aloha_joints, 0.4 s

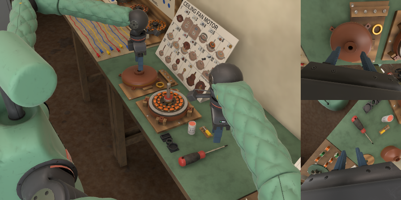R joints 120 54 -100 126 -67 91 -78, 574 -194 199, 0 0 -100, 52 86 0, 30. L joints 129 72 -124 123 101 -86 31, 606 406 85, 0 -1 -100, -27 -96 1, 62. Torso joints 444. Camera 59 -757 963, 35 68 -65, 89 -46 -1
[2.250, 1.262, -2.166, 2.151, 1.771, -1.505, 0.545, 0.56, 2.097, 0.939, -1.741, 2.208, -1.177, 1.593, -1.353, 0.27, 0.444]

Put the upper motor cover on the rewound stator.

[2.201, 1.275, -2.141, 2.146, 1.767, -1.490, 0.525, 0.56, 2.097, 0.939, -1.741, 2.207, -1.176, 1.594, -1.353, 0.27, 0.443]
